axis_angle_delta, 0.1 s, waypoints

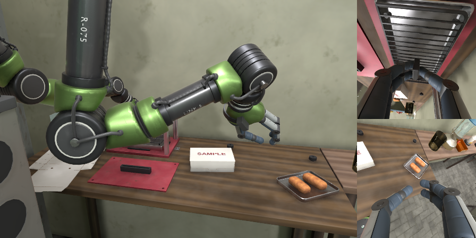R 302 -496 217, 47 -50 -73, -28 -87 41, 15, tips 0 -16 146, 12 15 146, -12 15 147. L 632 -23 68, -6 -43 -90, 100 -2 -5, 6, tips 0 11 145, 12 -12 146, -12 -12 146. Base. Camera -353 -436 488, 92 24 -33, 24 -97 -2

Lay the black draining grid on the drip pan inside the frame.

right position: 0.0 -0.1 0.0; rotation: -0.38 0.45 0.81 0.5; gripper: 1.5; thumb: 0.0 -0.1 0.0; index: 0.0 0.0 0.0; middle: 0.0 0.0 0.0
left position: 0.1 0.1 -0.9; rotation: -0.38 0.81 -0.45 0.4; gripper: 0.0; thumb: 0.0 -1.8 -0.9; index: 0.0 1.5 -0.6; middle: 0.0 1.5 -0.7
base: 0.0 0.0 0.0
